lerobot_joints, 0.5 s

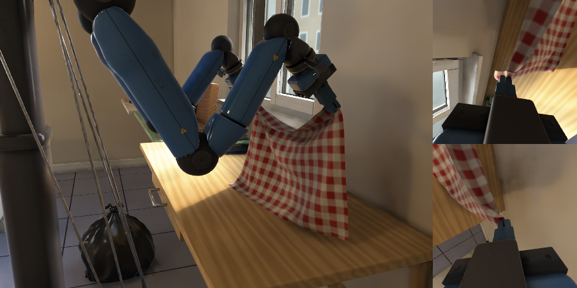R joints 6 23 129 4 -109 -93, 588 -254 1155, 68 -1 -73, 73 -1 68, 2. L joints -5 24 122 -3 -111 -82, 596 181 1115, 57 0 -82, -82 -9 -57, 2. Torso joints 711. Base. Camera 42 -926 1264, 34 91 -25, 94 -34 2
{"right_j1.pos": 5.8, "right_j2.pos": 23.1, "right_j3.pos": 128.9, "right_j4.pos": 3.5, "right_j5.pos": -109.2, "right_j6.pos": -92.8, "right_grip.pos": 2, "left_j1.pos": -5.0, "left_j2.pos": 23.6, "left_j3.pos": 121.8, "left_j4.pos": -2.8, "left_j5.pos": -110.7, "left_j6.pos": -81.8, "left_grip.pos": 2, "t1.pos": 711.4, "forward.pos": 0.0, "left.pos": 0.0, "turn_left.pos": 0.0}

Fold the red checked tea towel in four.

{"right_j1.pos": 5.2, "right_j2.pos": 23.8, "right_j3.pos": 129.9, "right_j4.pos": 3.1, "right_j5.pos": -109.7, "right_j6.pos": -92.4, "right_grip.pos": 0, "left_j1.pos": -3.0, "left_j2.pos": 24.1, "left_j3.pos": 128.1, "left_j4.pos": -1.9, "left_j5.pos": -109.8, "left_j6.pos": -87.7, "left_grip.pos": 0, "t1.pos": 711.4, "forward.pos": 0.0, "left.pos": -0.1, "turn_left.pos": 0.0}
